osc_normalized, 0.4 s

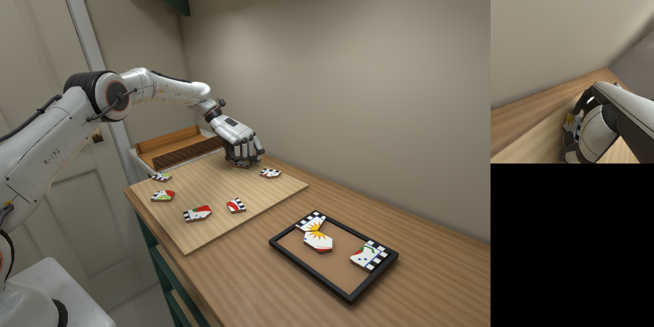R 795 103 15, 1 -3 -100, 14 -99 4, 27, tips 24 32 156, 24 98 157, 9 62 95, -14 58 86, -30 58 77. Base. Camera 114 -495 455, 68 59 -44, 61 -78 -11

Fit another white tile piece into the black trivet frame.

[-0.048, -0.100, 0.131, 0.005, -0.004, 0.169, 0.83, 0.000, 0.000, 0.000, 0.000, 0.000, 0.000, 0.000, 0.006, -0.023, 0.001, 0.009, -0.021, -0.004, 0.008, -0.019, 0.000, 0.000, 0.000]
